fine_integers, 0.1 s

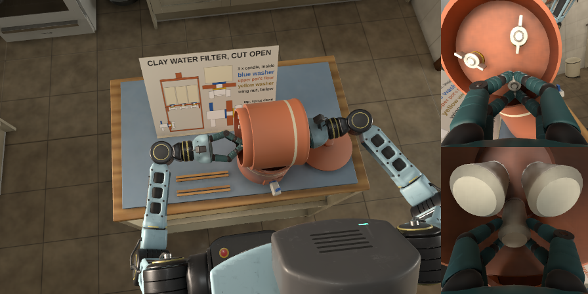R 415 -77 1029, -2 97 -24, 100 0 -10, 35, tips 18 -26 130, 19 25 130, -19 24 130, -19 -24 130. L 415 46 1033, 0 -100 -4, -95 1 -32, 0, tips 19 5 130, 19 -8 131, -19 -6 130, -19 8 130. Base. Camera 110 136 1941, 32 -4 -95, -13 -99 0
41468,-7652,102930,-14196,-13162,-10021,3466,1831,-2554,13049,1857,2531,13039,-1857,2391,13020,-1857,-2373,13040,41483,4553,103339,10614,-14787,14285,0,1872,527,12975,1857,-831,13104,-1857,-559,12983,-1857,793,13048,0,0,0

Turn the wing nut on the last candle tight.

41499,-7725,103008,-14207,-13190,-9972,2019,1730,-162,12179,2457,-1063,11240,-1257,-1010,11321,-1257,1131,11240,41388,4537,103288,9257,-16283,15796,0,1873,-1455,11798,1857,2552,10729,-1857,2485,10848,-1857,-2417,10847,-1,-7,1
